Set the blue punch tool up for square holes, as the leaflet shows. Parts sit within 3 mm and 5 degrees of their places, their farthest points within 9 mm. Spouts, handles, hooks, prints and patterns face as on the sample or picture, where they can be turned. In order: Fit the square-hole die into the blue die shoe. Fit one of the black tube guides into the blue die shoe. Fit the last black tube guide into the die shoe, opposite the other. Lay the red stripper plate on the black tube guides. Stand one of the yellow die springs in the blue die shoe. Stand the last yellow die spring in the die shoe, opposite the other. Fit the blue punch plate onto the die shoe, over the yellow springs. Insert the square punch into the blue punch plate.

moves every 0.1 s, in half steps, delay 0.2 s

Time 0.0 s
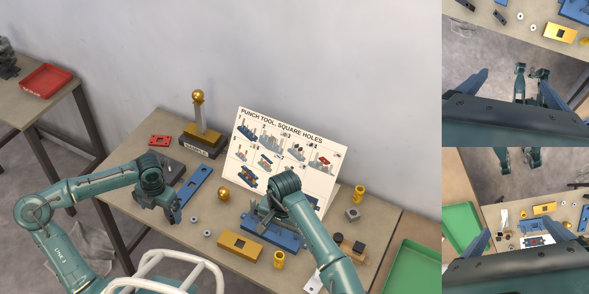C548 R526765408499600501412499547110e553725340 L441786440500600500589500454110e371734411

hold
B503502500
B511506498
B523512497
B534518495
B542523494
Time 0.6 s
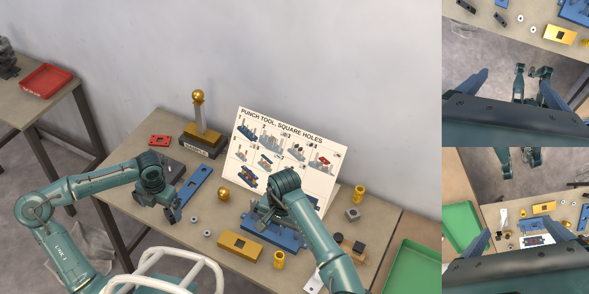C548 R526765411499600501412499547110e553725342 L441786443500600500588500453110e371733413

B548526493
B553528493
B555529492
B554529492
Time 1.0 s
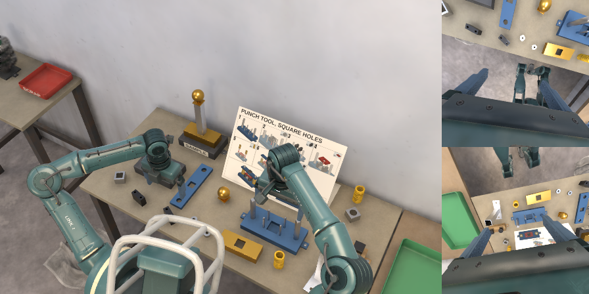C548 R527765432499600501413499549110e553725360 L443786466500600500587500451110e373733435

B550527493
B545524494
B537520495
B528515496
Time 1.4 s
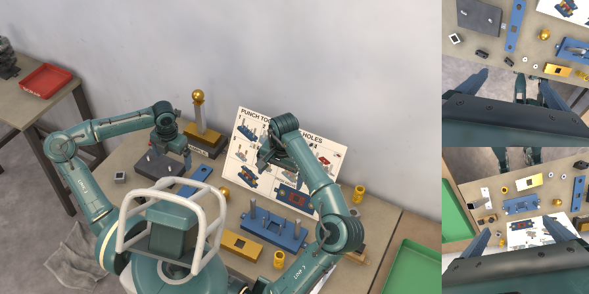C548 R529765457499600501414499551110e554725385 L446786493500600499586500450110e375734464

B518509497
hold
hold
hold
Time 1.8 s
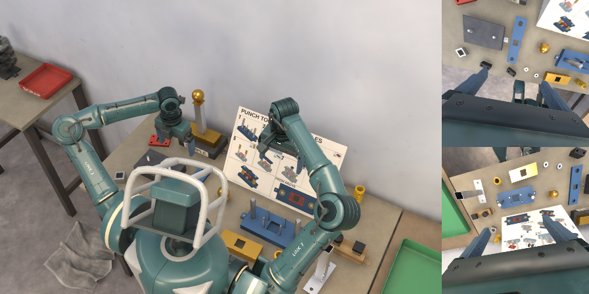C548 R531765469499600500415499552110e555725399 L448786506500600499586500449110e377734480

hold
hold
hold
hold
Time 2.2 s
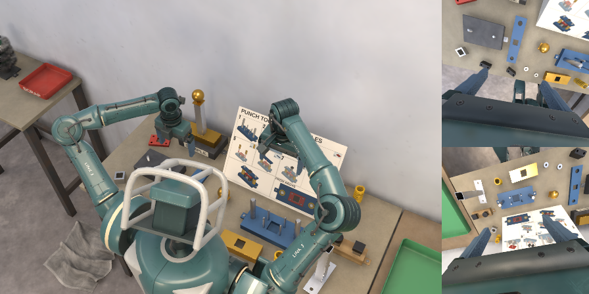C548 R531765468499600501415499552110e555725398 L448786505500600500586500449110e377733480

R514510501500502500460 L480516508500506500460
R528522501499504501460 L458536514500512500460
R535526503497510503460 L442550520500520500460
R537526502496514501460 L431558525500528500464
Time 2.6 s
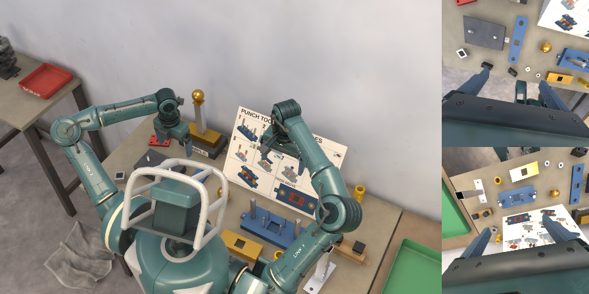C548 R533767468499600501415499553104e555725398 L445788506500600500584500446100e376735480

R535526500496518501464 L425562525500532500500
R533526500496524504500 L425562525501534501500
R534526502494528505500 L425560525501534501500
R535524503494530505500e508508500 L425562525500532503500
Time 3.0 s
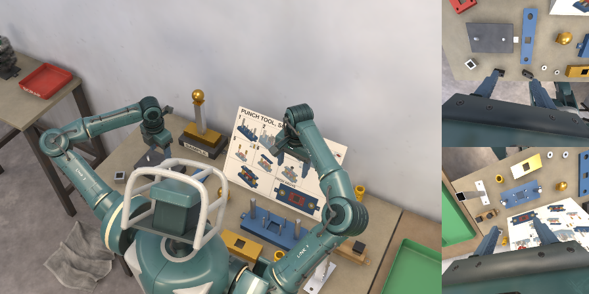C548 R541773469497600498422499563068e560728398 L430801511500600500570499429064e363750482

R534524502494532505500e507506499 L424562526500532503500
R531524501495532507500 L424562526500534500500
R532526503495532507500 L425562525500534500500
R534526504495532507500 L425562525500532503500e491626476
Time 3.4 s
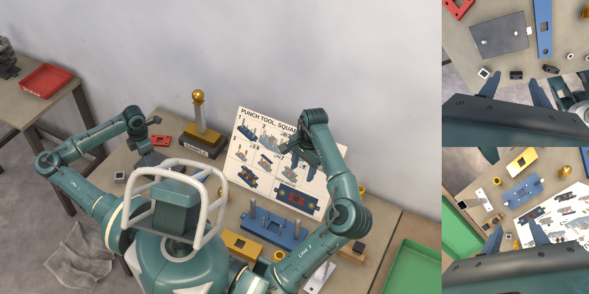C548 R549778469491599494439499579054e562731398 L413815517500600500550500413060e351773480

R534526504495532507500 L425562525500532503500e492586464
R532526506497532508500e521522502 L421562523500532503500e485552457
R532526509497532508500e525532501 L422562525501532501500e481524455
R532526509497532508500e523530501 L425558525501532501500e483514461
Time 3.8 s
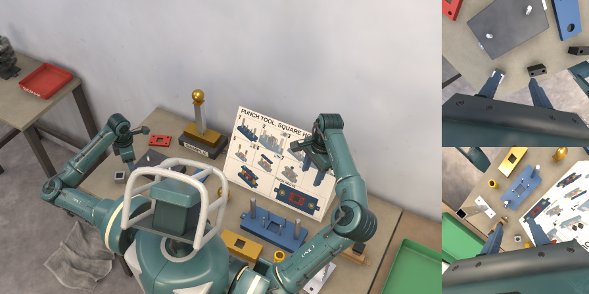C548 R556784470484599494461499592054e566734398 L397829523501600500526499403060e349801475

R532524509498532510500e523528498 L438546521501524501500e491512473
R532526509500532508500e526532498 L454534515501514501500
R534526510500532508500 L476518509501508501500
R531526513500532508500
